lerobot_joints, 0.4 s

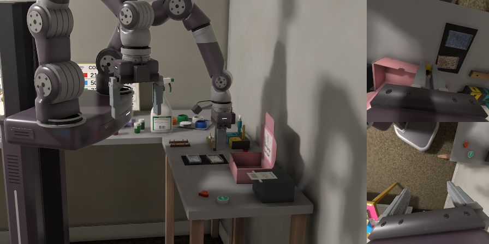R joints 19 -8 12 122 0 55 31, 309 -275 1006, -1 0 -100, 77 64 0, 94. L joints 1 27 33 96 2 24 21, 431 193 782, 0 -1 -100, -39 92 -1, 16. Torso joints 624. Base. Camera 692 -1314 1288, -24 93 -27, 97 25 1
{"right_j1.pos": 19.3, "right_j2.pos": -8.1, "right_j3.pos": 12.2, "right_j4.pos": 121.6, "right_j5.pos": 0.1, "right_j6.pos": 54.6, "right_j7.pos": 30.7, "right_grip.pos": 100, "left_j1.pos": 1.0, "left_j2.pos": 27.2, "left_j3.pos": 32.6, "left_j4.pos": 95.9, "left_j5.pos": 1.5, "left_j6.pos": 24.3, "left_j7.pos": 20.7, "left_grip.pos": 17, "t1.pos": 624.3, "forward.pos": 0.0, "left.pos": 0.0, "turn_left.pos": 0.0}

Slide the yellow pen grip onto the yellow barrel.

{"right_j1.pos": 19.2, "right_j2.pos": -8.1, "right_j3.pos": 12.2, "right_j4.pos": 121.6, "right_j5.pos": 0.0, "right_j6.pos": 54.6, "right_j7.pos": 30.8, "right_grip.pos": 100, "left_j1.pos": 14.6, "left_j2.pos": 28.1, "left_j3.pos": 28.5, "left_j4.pos": 91.6, "left_j5.pos": 0.1, "left_j6.pos": 32.0, "left_j7.pos": 8.5, "left_grip.pos": 0, "t1.pos": 624.3, "forward.pos": -0.1, "left.pos": -0.1, "turn_left.pos": 0.0}
